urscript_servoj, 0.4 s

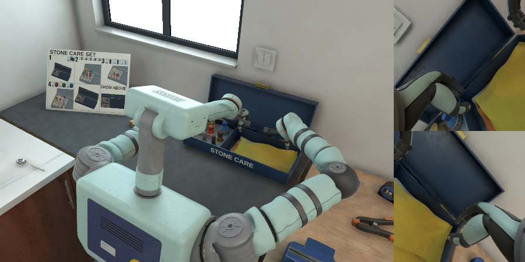R joints 109 61 -90 87 -132 64 -135, 686 -184 119, 17 0 -99, 99 1 17, 22, tips 13 22 104, 18 57 105, 3 57 105. L joints 90 25 -45 73 64 -103 87, 684 15 120, 18 0 -98, -98 -1 -18, 22, tips 13 -22 104, 18 -57 105, 4 -57 105. Torso joints 179. Base. Camera -335 -384 849, 70 42 -57, 54 -84 3
servoj([1.9022, 1.0600, -1.5745, 1.5247, -2.2964, 1.1101, -2.3521]) # right
rq_move(185) # right
set_thumb([0.013, 0.022, 0.104]) # right
set_index([0.018, 0.057, 0.105]) # right
set_middle([0.003, 0.057, 0.105]) # right
servoj([1.5693, 0.4340, -0.7930, 1.2804, 1.1186, -1.7929, 1.5167]) # left
rq_move(184) # left
set_thumb([0.013, -0.022, 0.104]) # left
set_index([0.018, -0.057, 0.105]) # left
set_middle([0.004, -0.057, 0.105]) # left
set_torso([0.179])
set_base([0.000, 0.000, 0.0000])

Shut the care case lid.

servoj([1.8804, 1.0887, -1.5525, 1.5343, -2.3020, 1.0546, -2.3396]) # right
rq_move(202) # right
set_thumb([0.013, 0.028, 0.103]) # right
set_index([0.018, 0.055, 0.105]) # right
set_middle([0.003, 0.054, 0.105]) # right
servoj([1.5307, 0.4928, -0.7742, 1.3511, 1.0927, -1.7393, 1.4913]) # left
rq_move(192) # left
set_thumb([0.013, -0.024, 0.104]) # left
set_index([0.018, -0.055, 0.105]) # left
set_middle([0.004, -0.056, 0.105]) # left
set_base([0.000, 0.000, 0.0001])
